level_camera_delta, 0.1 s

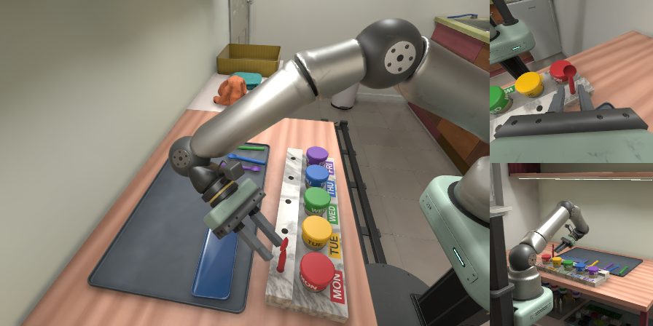R 50 399 248, 68 53 -52, -61 0 -80, 25. Base. Camera 491, 0 63 77, 100 -1 0

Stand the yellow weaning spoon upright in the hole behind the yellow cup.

R481489527503497508500
